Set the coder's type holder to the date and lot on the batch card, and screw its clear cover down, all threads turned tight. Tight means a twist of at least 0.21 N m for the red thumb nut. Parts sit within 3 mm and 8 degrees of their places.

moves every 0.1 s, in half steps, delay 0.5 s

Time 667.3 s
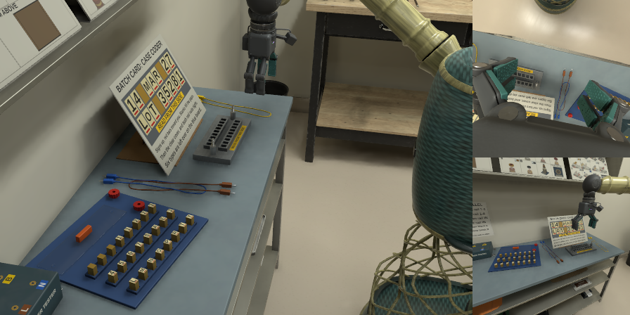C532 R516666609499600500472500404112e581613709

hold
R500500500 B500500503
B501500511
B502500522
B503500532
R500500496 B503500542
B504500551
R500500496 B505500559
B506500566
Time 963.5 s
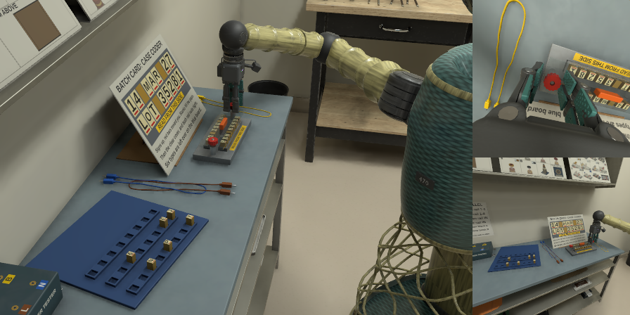C532 R498717682500600500494500400039e582699757

R500500498500500500482
hold
hold
hold
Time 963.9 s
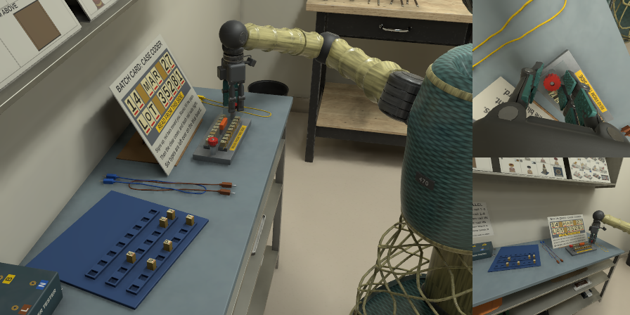C532 R498717682500600500536500407039e582699757

R500498502
R500498502500526500500
R500498502500568500494
R500498502500592500500
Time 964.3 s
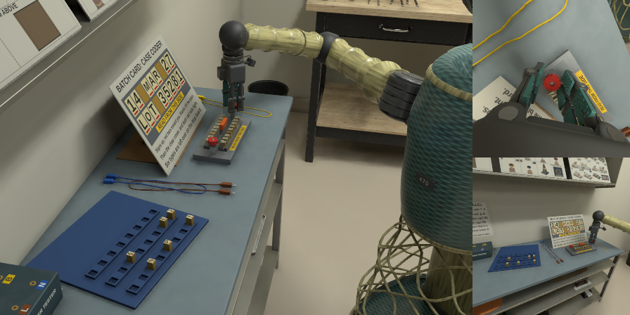C532 R498717681500600500536500407025e582699757

R500498502502600500500
R500498502502602502500e504494502
R500498504502602502500
R502498504502602500500
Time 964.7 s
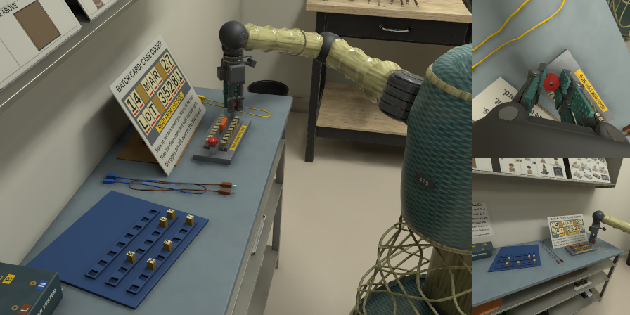C532 R498717681500600500522500402025e582699757

R502498504500600500500
R502498504502600500500
R502498504502602500500e500492500
R502498504502602500500
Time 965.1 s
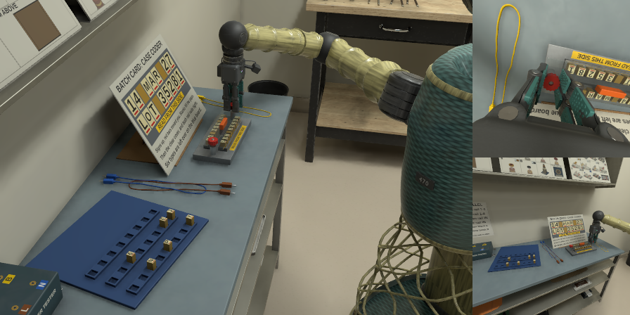C532 R498717681500600500449500414025e582698757

R502498504502602500500
R502498504502600500500
R504498504502602500500
R504498504502602500500e502492500
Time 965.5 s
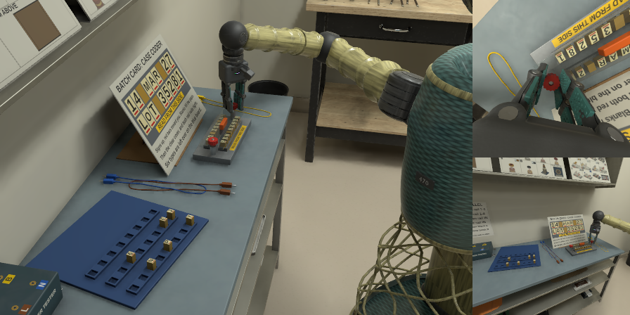C532 R498717681500600500404500472025e582698757

R504498502502600500500
R504498502502600500500
R504498502502602500500
R504498502500602500500
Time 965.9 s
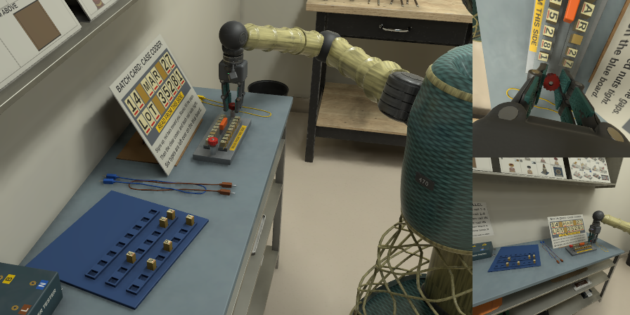C532 R498717681500600500411500546025e582698757

R504498502500602500500e502492500
R504498502502600498500
R504498502502602498500
R502498500500602500500
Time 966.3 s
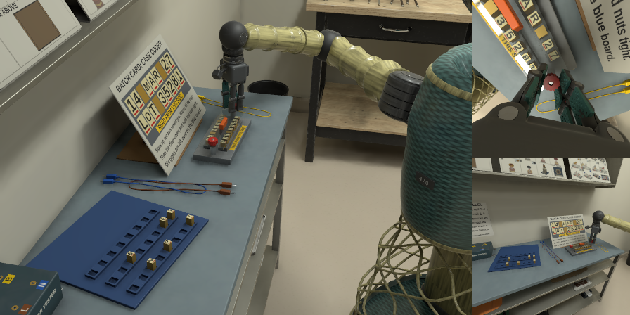C532 R498717681500600500468500595025e583697757

R502498500500600500500
R502498502502600500500
R502498502502602500500e500492500
R502498502500602500500
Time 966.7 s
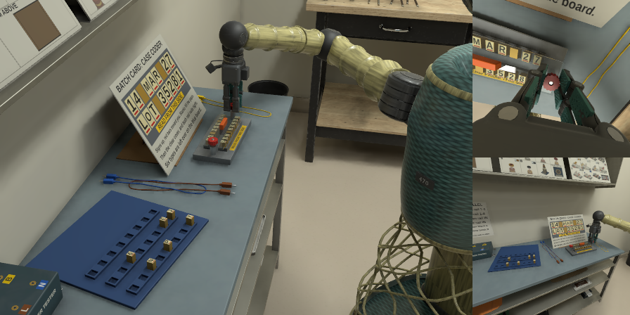C532 R498718681500600500542500591025e583696758

R502498500500600500500
R502498500502594500514
R502498500502558500500
R500498500500518500500
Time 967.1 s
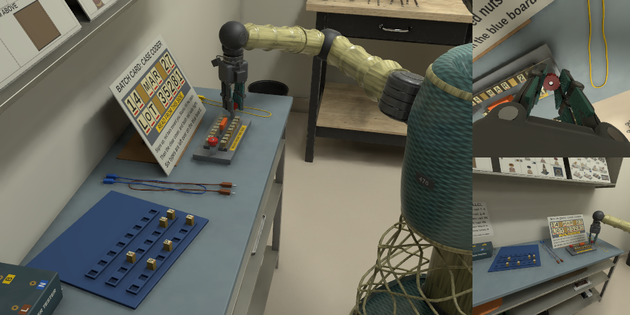C532 R498718681500600500593500536025e583695758

hold
R502500498500494500500
R502500498500456500500e504494502
R500498500500418500500
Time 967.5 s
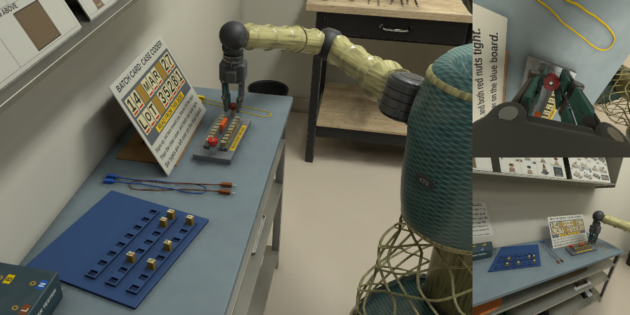C532 R498718682500600500594500467037e583695758

R500498498500402500500
R500498498500398500500
R502498498500398498500
R502500498500398498500
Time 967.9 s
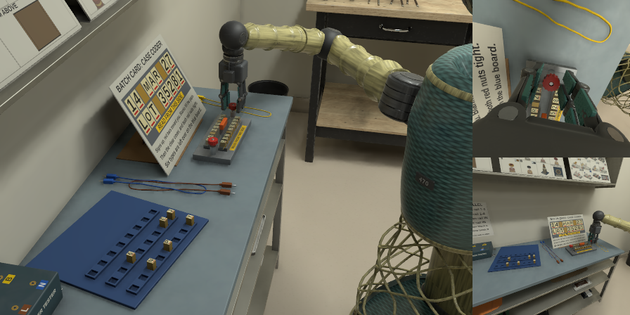C532 R498718682500600500596500470039e583695758

R500500500500398500500e500502500
R502498500500398500500
R502498500500398500500
R500498498498398500500e504500502
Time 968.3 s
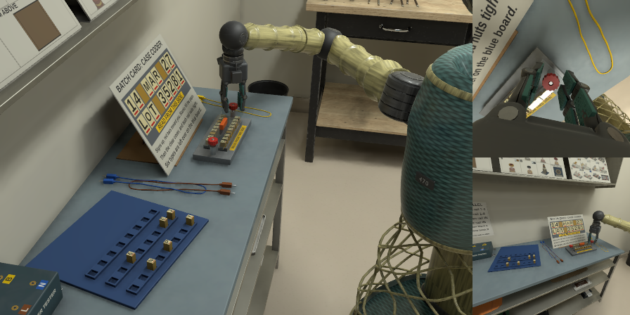C532 R498717682500600500590500543039e583696758

R502498498498398500500
R502500500500398500500
R500500500500400500500
R500498498500398500500
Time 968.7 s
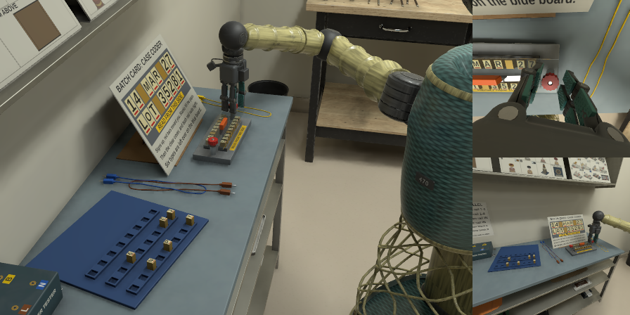C532 R498718682500600500533500594039e583697758

R502498498500398500500e500496500
R502498500500400500500
R502498500500398500500
R500500498500398500500
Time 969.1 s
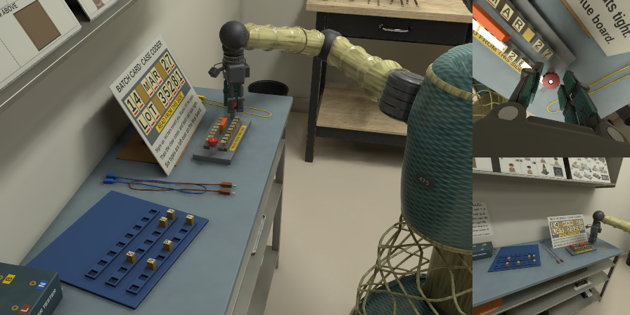C532 R498718682500600500457500590039e583697758

R500500498500396500500
R500498500500398500500
R500498500500398500500
R500498500500398500500e500496500
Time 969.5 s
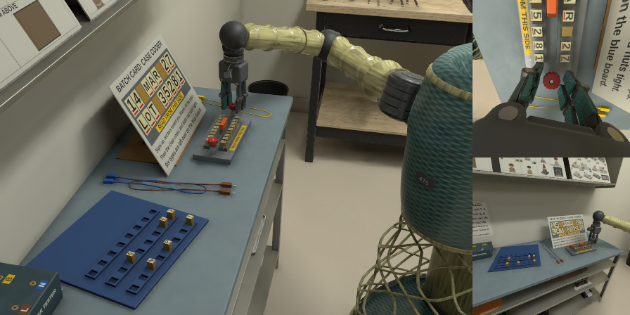C532 R498717682500600500406500534039e583697758

R500500498500398500500
R502500498500398500500
R500498498500398500500
R500498500500398500500
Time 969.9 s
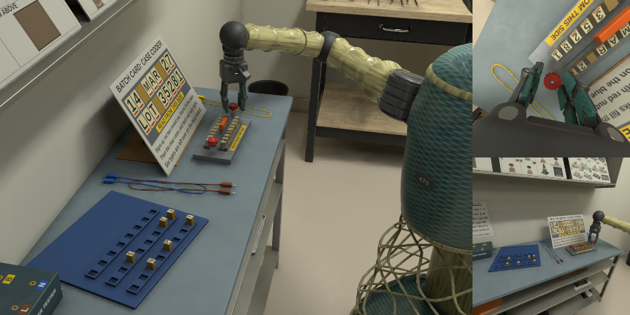C532 R498717682500600500409500458039e582699757

R500498500500400500500
R502498500500430500500
R502498498502470500500
hold
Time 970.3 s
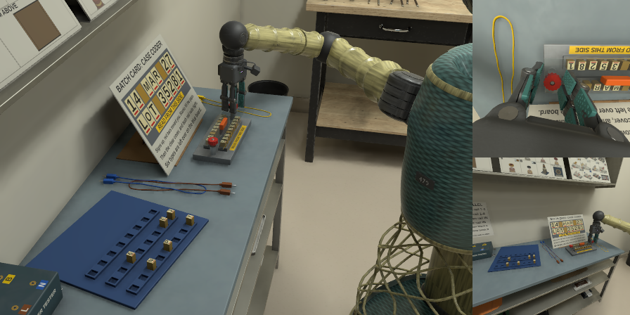C532 R498718682500600500466500406039e582699757

R500500498
hold
hold
hold
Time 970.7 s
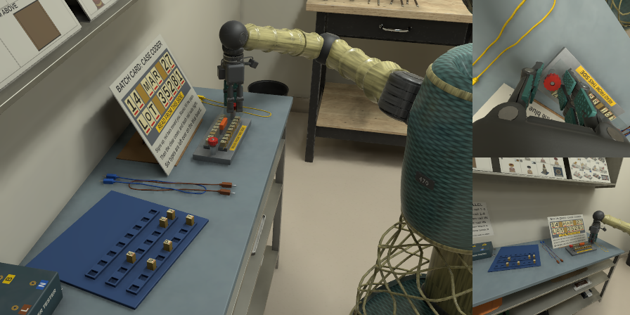C532 R498717682500600500526500403039e582700757

R502496498
hold
hold
R500498498500500500482
hold
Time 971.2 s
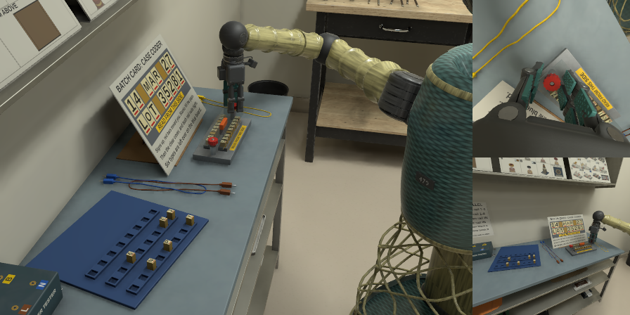C532 R498718682500600500527500404039e582700757

hold
R502500500
R502500500500502500500e504494502
R502500500500532500500e504490502
R502500500500572500494
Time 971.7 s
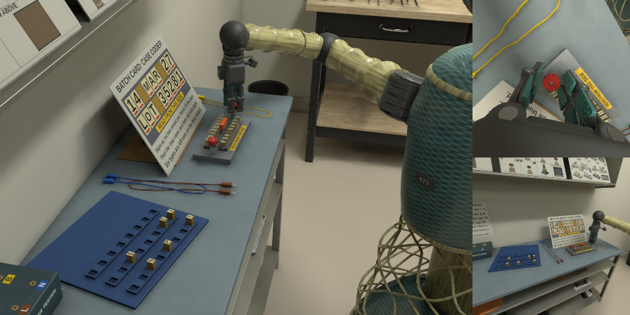C532 R498717681500600500527500404036e582699757

R502500500500594500500
R502500502500598500500
R502500502500600500500
R502500502500600500500
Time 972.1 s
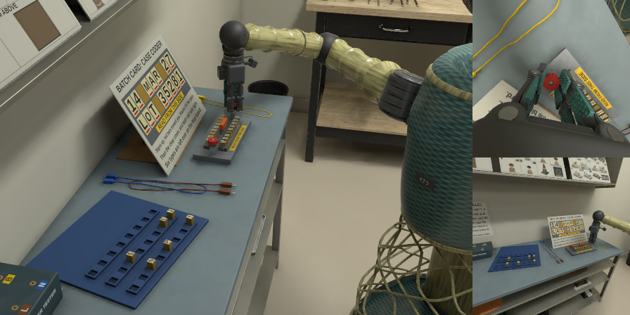C532 R498717681500600500523500403025e582698757

R502500502500602500500
R502500502502602500500e506492504
R502500502502602500500
R504500502502600500500
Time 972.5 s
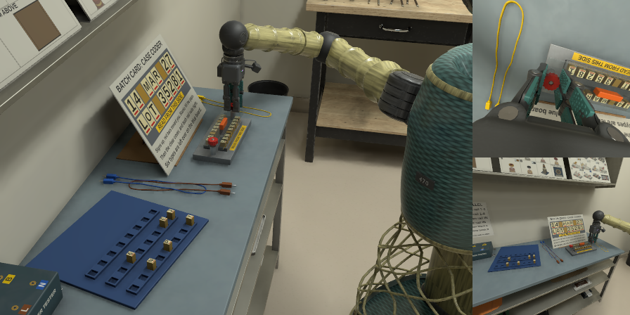C532 R498717681500600500456500410025e582698757

R504500502502600500500
R504500502502600500500
R504500502502602500500
R504500502500602500500e502494500
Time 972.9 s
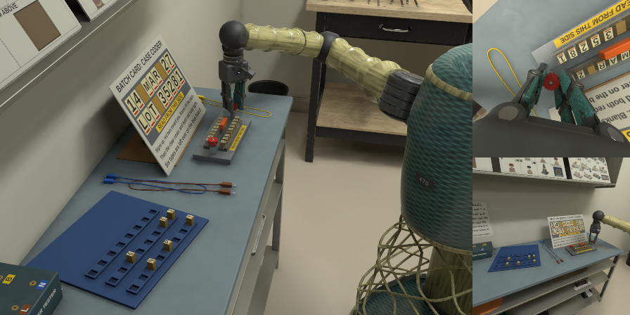C532 R498717681500600500406500466025e582697757

R504500502500600500500
R506500502502600498500
R506500500502600498500
R504500500502600498500
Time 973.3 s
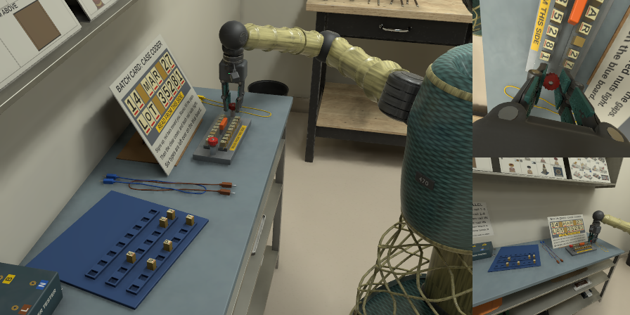C532 R498717681500600500409500541025e582698757

R504500500500600500500e502492500
R506500500502600500500
R506500500502600498500
R504500500500600498500
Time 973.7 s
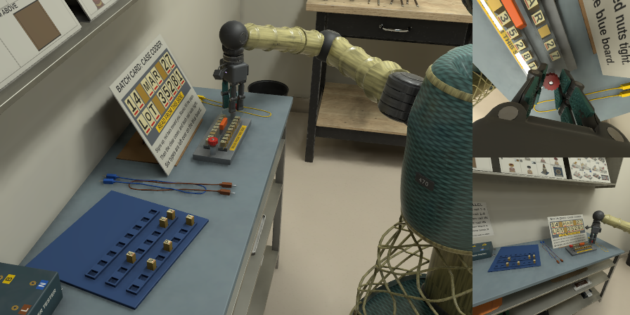C532 R498717681500600500462500592025e582697757

R504500498500600500500
R504500498500602500500e502494500
R504500498500600498500
R504500500500600500500
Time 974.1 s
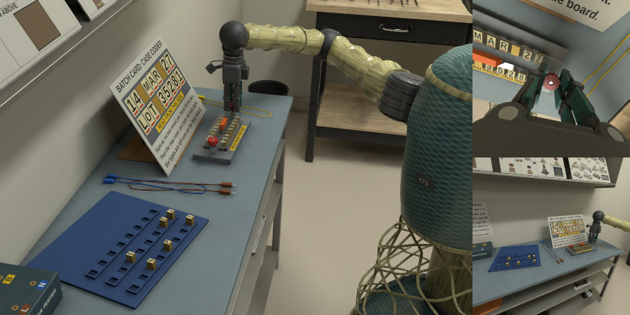C532 R498717681499600500536500593025e583696758

R504500498500600500500
R502500498500600498500e502494502
R502500498500590500514
R502500498500554500500
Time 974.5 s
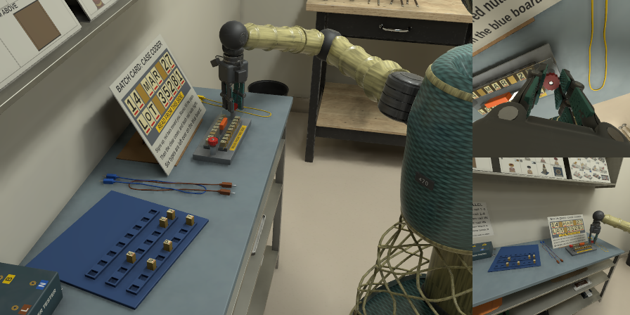C532 R498717681500600500591500543025e583695758

hold
hold
R500500500500490500500
R500500500500454500500
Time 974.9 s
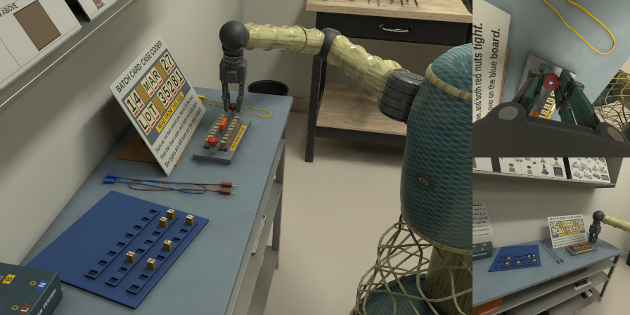C532 R498717681500600500595500469025e583695758

R502498500500418500500
R502498498500402500500
R502498498500402500500e500498500
R500498498500400500500
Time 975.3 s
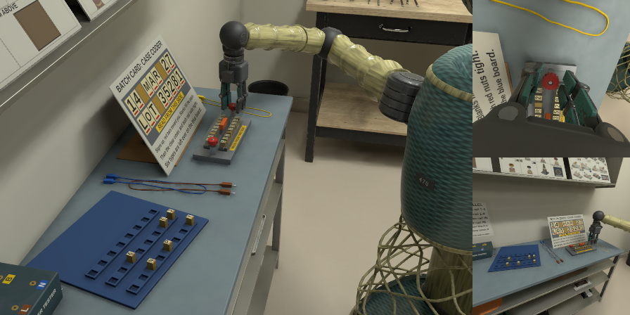C532 R498718681500600500590500456039e583695758

R502498498500400500500
R502498498500402500500
R502500498500402500500
R500500498500400500500e500494500
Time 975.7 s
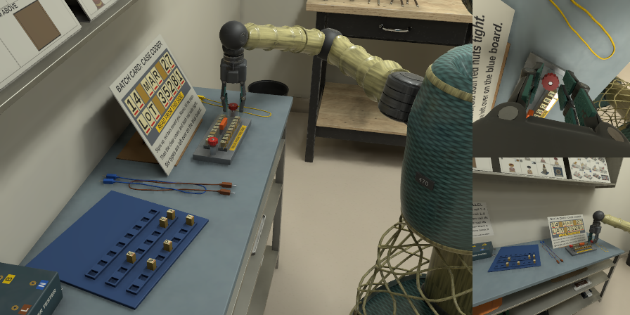C532 R498718681500600500599500515039e583695758

R500498500500402500500
R502498500500402500500
R502498498500400500500
R502498498500400500500
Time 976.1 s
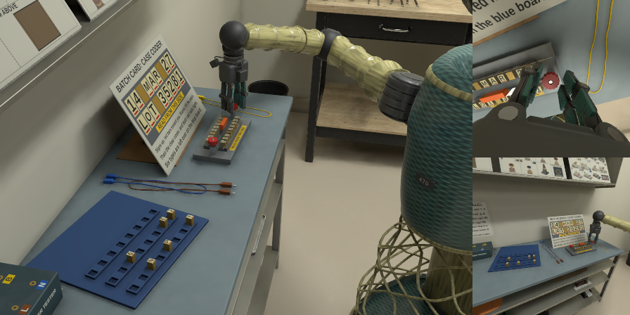C532 R498717681500600500561500579039e583697758

R502500498500402500500
R502500498500400500500
R500498500500402500500e500498500
R500498500500402500500
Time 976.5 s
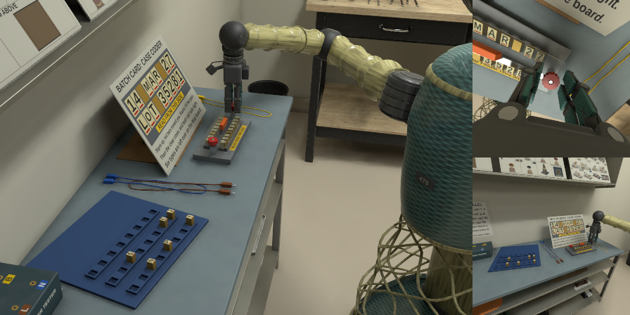C532 R498718681500600500489500599039e583696758

R500498500500400500500
R500498498500400500500
R500498498500400500500
R502500500500402500500e502496500
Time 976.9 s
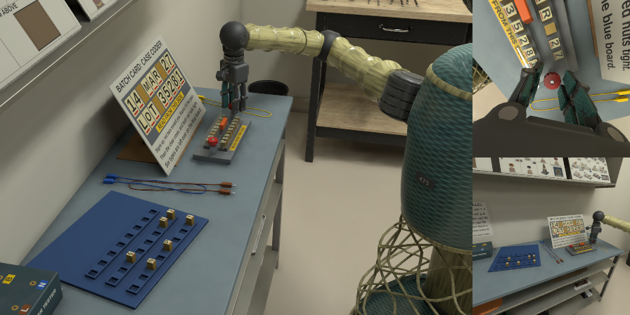C532 R498718681500600500424500564039e583697758

R502500500500402498500
R500498500500400498500
R500498498500400500500
R500498498500400500500
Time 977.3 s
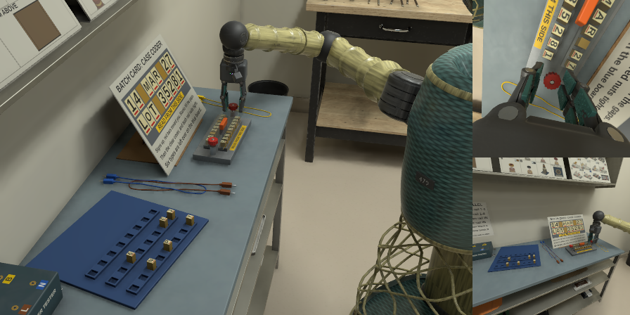C532 R498717681500600500400500494039e582698757

R500500500500402500500
R500500500500402500500
R502498500500402500500e500500500
R502498498500424500500
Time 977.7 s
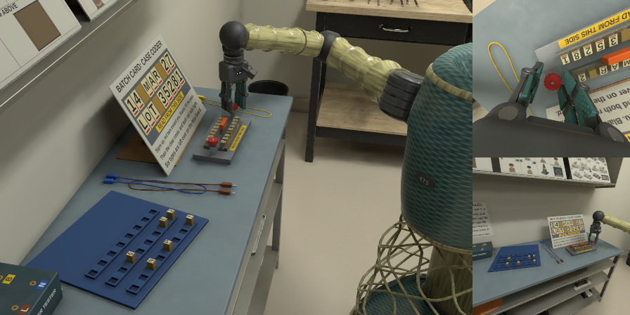C532 R498717681500600500432500427039e582698757

R500498498500464500500
R500498498
hold
hold
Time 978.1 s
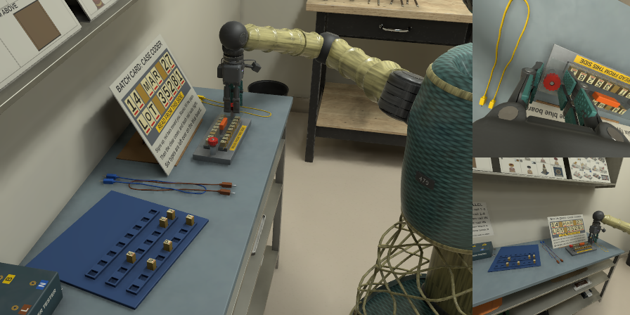C532 R498718682500600500501500400039e582699757

R502500498500500500482
hold
R500498500
hold
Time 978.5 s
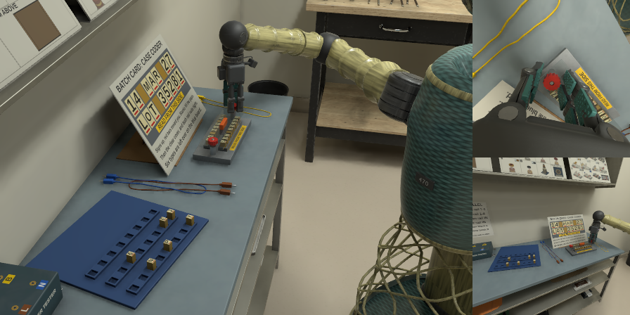C532 R498717681500600500526500404039e582699757

R500498500
R500498500500500500494
R500498500500524500500
R500498500500564500500
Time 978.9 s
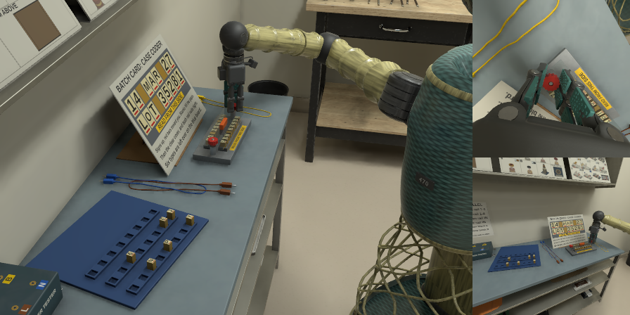C532 R498718681500600500527500404026e582699757

R500498500500590500500
R500498502502600500500e500492500
R500498502502602500500
R500498502502602502500
R500498502502600502500
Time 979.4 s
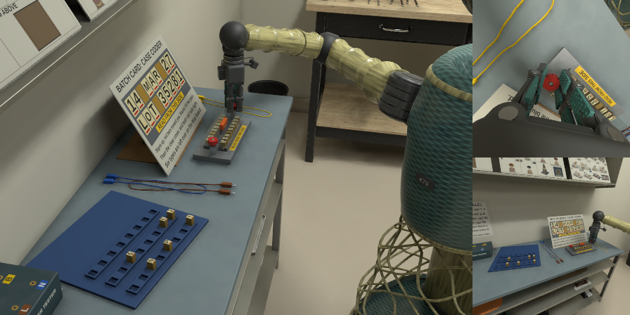C532 R498718681500600500505500400025e582699757

R502498502500600500500
R502498502500600500500e504492502
R502498502502600500500
R504498502502600500500
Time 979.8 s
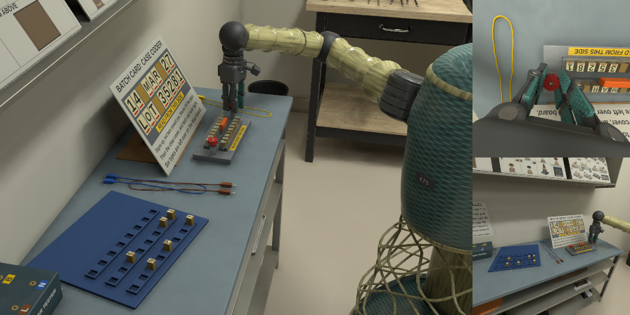C532 R498718681500600500435500424025e582698757

R504498502502602500500
R504498502500600500500
R504498502500600500500
R506498502502602500500e504492502
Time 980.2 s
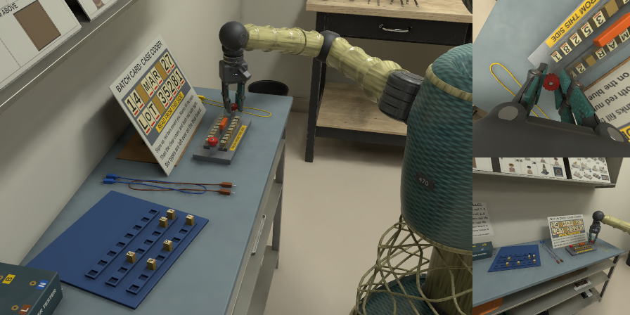C532 R498718681500600500401500490025e582697757

R506498502502602498500
R506498502500600498500
R506498500500600500500
R506498500502600500500
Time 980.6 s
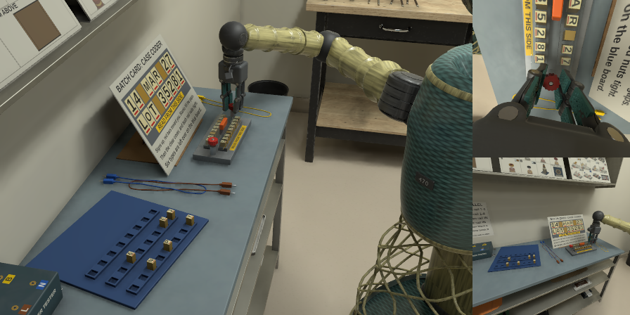C532 R498718681499600499421500561025e582698757

R506498500502602498500
R504498500500602498500e504490502
R504498500500600500500
R504498500502600500500
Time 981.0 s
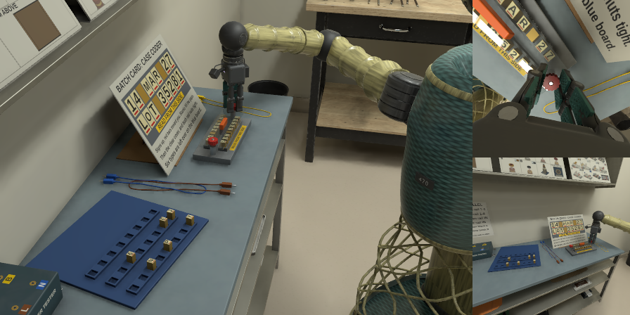C532 R498718681499600500485500599025e583697758

R504498498500602500500
R504498498500600500500
R504498500500600500500
R504498500500600500500
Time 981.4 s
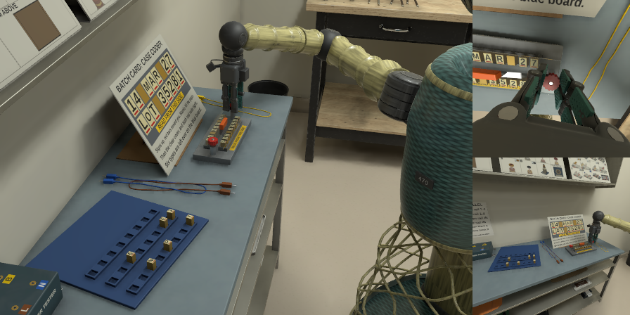C532 R498718681500600500557500582025e583695758

R502498500500602500500e504494502
R502498498500596500514
R502498498500564500500
hold
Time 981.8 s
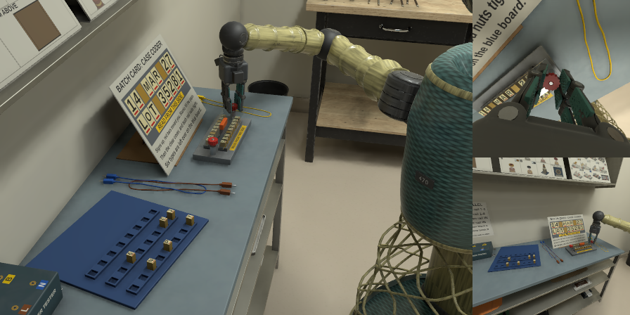C532 R498718681500600500598500520025e583696758

hold
R500500500500496500500
R500500500500462500500
R502498500500422500500
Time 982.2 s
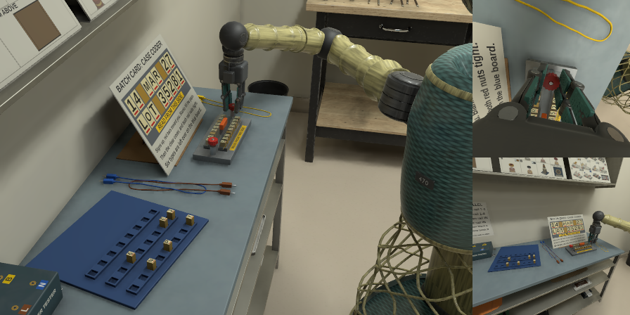C532 R498718681500600500590500456038e583695758

R502498498500406500500e500500500
R502500498500402500500
R500498498500400500500
R500498498500402500500
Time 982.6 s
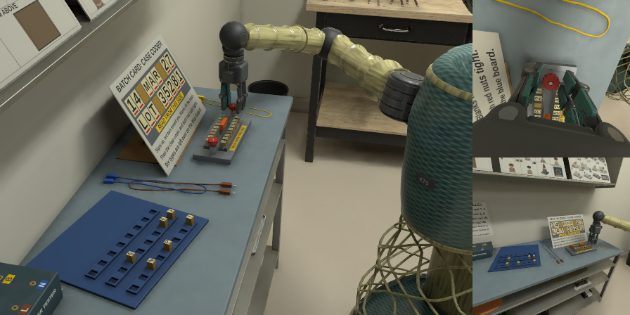C532 R498718681500600500594500467039e583695758

R502500498500400500500e498496498
R502498498500400500500
R502498498500402500500
R500500498500402500500
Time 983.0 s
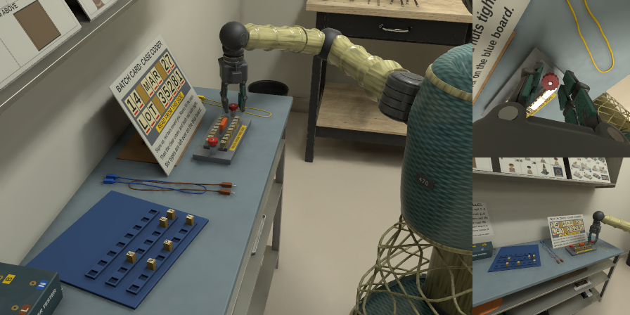C532 R498718681500600500592500539039e583696758

R500498500500400500500
R502498500500402500500
R502500500500402500500e504498502
R502498498500402500500
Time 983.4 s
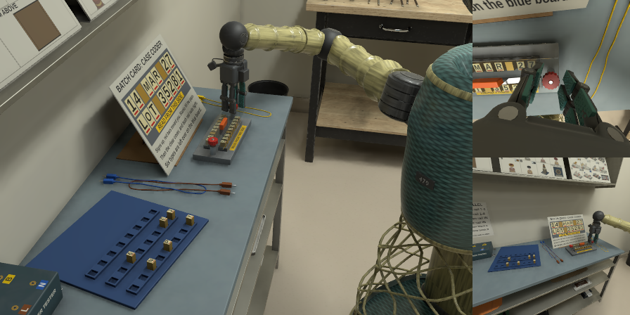C532 R498718681500600500540500592039e583696758

R502498498500402500500
R500498498500400500500
R500500500500400500500
R500500500500400500500
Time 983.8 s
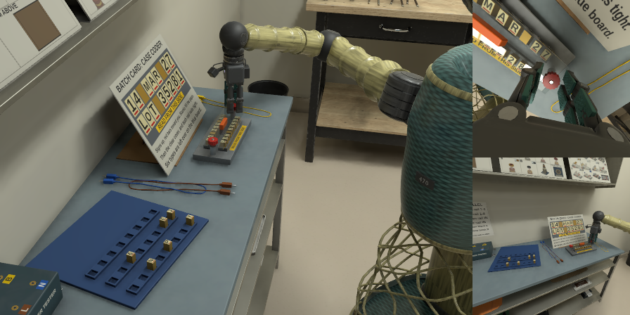C532 R498718681500600500465500594039e583697758

R502498500500402500500e498498498
R502498500500402500500
R500498498500400500500
R500498498500400500500
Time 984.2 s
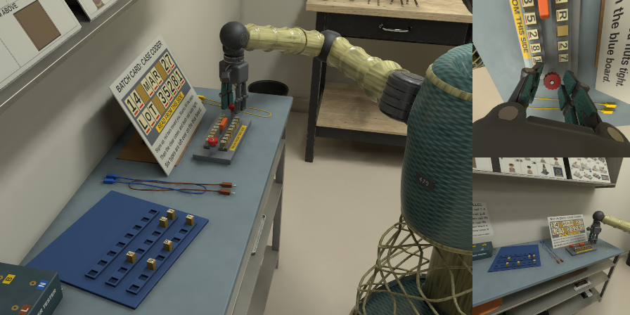C532 R498718681500600500410500544039e583698757

R500498498500400500500e500496500
R502498500500402500500
R502500500500402500500
R500500500500402500500
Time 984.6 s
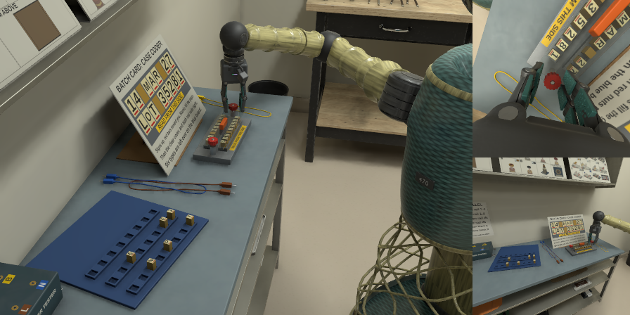C532 R498718681500600500405500470039e583698757

R500498498500400500500
R500498498500400500500
R500500498500418500500
R500498498502456500500
